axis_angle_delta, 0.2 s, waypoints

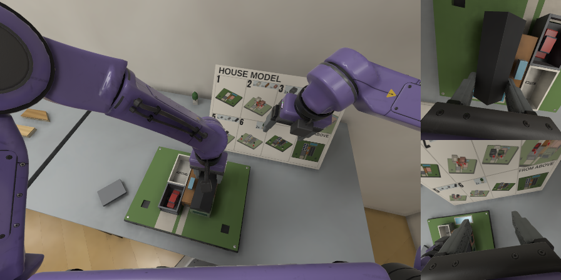R 424 -199 1042, 29 4 -96, -25 -96 -11, 80. L 378 -4 875, 0 0 -100, 27 96 0, 57. Base. Head -1 55. Camera 122 -2 1434, 57 -1 -82, -3 -100 0

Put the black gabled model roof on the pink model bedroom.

right position: 0.0 0.0 0.0
left position: 0.0 0.0 -0.1; rotation: -1.00 0.03 0.05 0.5; gripper: 4.7
base: 0.0 0.0 0.0
